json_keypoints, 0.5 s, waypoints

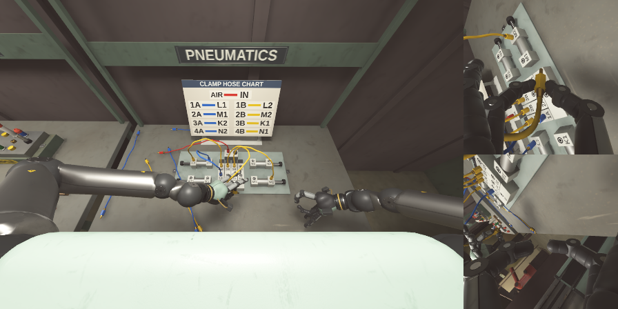R 302 -280 138, 10 79 -61, -56 -46 -69, 15, tips 0 -18 129, 23 101 130, 0 15 130, -23 102 129. L 347 -5 170, 30 -59 -75, -61 49 -62, 8, tips 0 13 143, 23 -79 145, 0 -12 145, -23 -87 141. Base. Head 0 57. Camera 123 -2 818, 54 0 -84, 0 -100 0
{"right": {"points": [290.0, -374.6, 211.2, 311.9, -271.8, 150.6, 292.3, -288.1, 126.2], "thumb": [0.0, -17.5, 129.0], "index": [23.0, 101.3, 130.4], "middle": [0.0, 15.4, 130.2], "ring": [-23.0, 102.3, 129.4]}, "left": {"points": [311.3, 65.3, 260.6, 338.3, 1.7, 161.6, 355.2, -11.9, 178.7], "thumb": [0.0, 12.9, 142.8], "index": [23.0, -79.0, 145.0], "middle": [0.0, -12.4, 144.7], "ring": [-23.0, -87.2, 141.1]}, "base": [0.0, 0.0, 0.000], "head": [0.000, 0.999]}

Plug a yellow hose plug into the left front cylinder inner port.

{"right": {"points": [289.6, -391.4, 254.1, 296.6, -332.0, 148.6, 282.7, -362.4, 136.5], "thumb": [0.0, -17.7, 128.8], "index": [23.0, 102.4, 129.4], "middle": [0.0, 15.4, 130.3], "ring": [-23.0, 102.2, 129.6]}, "left": {"points": [352.6, 110.3, 280.1, 376.2, 55.5, 175.5, 377.8, 38.9, 186.5], "thumb": [0.0, -14.5, 126.6], "index": [23.0, -78.9, 145.1], "middle": [0.0, 29.8, 114.4], "ring": [-23.0, -87.7, 140.8]}, "base": [0.0, -0.1, 0.000]}
